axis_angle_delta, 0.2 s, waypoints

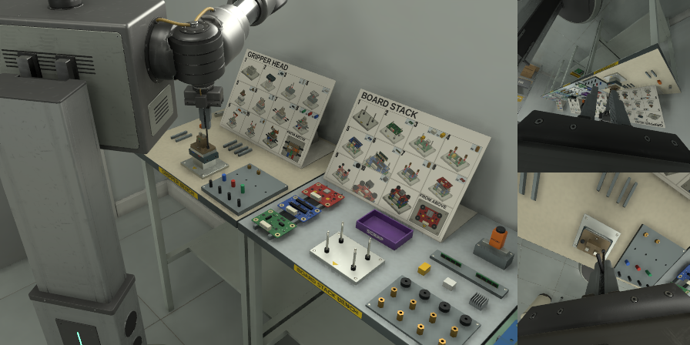R 486 -107 1027, 0 0 -100, 10 -99 0, 4. L 399 309 1107, 0 -71 -71, 100 0 0, 22. Base. Camera -860 -622 1774, 81 21 -54, 24 -97 -1

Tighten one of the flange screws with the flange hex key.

right position: 0.0 0.0 0.0; rotation: 0.00 0.00 1.00 29.0; gripper: 0.0
left position: 0.0 0.0 0.0
base: 0.0 0.0 0.0
